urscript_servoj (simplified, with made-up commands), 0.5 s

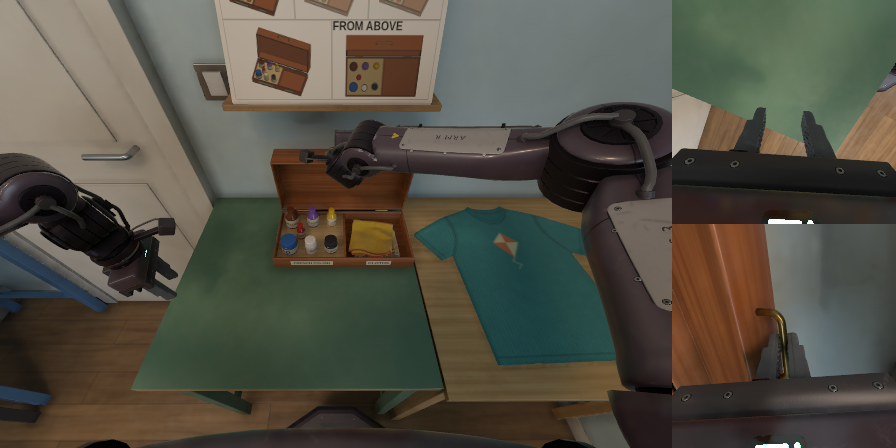R joints 102 14 -113 80 -38 -46 55, 742 -17 1058, 93 1 -37, 37 -1 93, 8. L joints 109 84 -109 116 -82 6 53, 397 357 944, 5 -13 -99, -94 -35 0, 40. Torso joints 722. Base. Head 0 48. Camera 136 3 1431, 67 0 -75, 0 -100 0
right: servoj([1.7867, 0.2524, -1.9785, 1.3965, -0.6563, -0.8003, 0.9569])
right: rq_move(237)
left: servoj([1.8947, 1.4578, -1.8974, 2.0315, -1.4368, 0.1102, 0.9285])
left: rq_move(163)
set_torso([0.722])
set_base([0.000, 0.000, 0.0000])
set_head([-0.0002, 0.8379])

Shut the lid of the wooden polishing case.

right: servoj([1.7581, 0.3414, -1.8012, 1.7189, -1.1125, -0.8570, 1.2638])
right: rq_move(255)
left: servoj([1.8934, 1.4559, -1.8985, 2.0304, -1.4346, 0.1091, 0.9295])
set_base([0.000, 0.000, -0.0004])
